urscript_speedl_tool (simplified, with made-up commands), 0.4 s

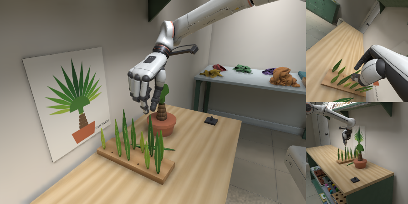R -14 274 571, -5 99 -12, -63 -12 -77, 4, tips 21 48 177, 22 85 178, 9 62 106, -14 57 93, -30 55 84. Base. Camera 1315, 0 40 91, 100 1 0

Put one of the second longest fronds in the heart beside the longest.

speedl(in_tool([-0.005, -0.009, 0.049, 0.00, 0.00, 0.00]), a=5)
rq_move(247)
set_thumb([0.000, 0.000, 0.000])
set_index([0.000, 0.000, 0.000])
set_middle([0.000, 0.000, 0.000])
set_ring([0.000, 0.000, 0.000])
set_little([0.000, 0.000, 0.000])
set_base([0.000, 0.000, 0.000])
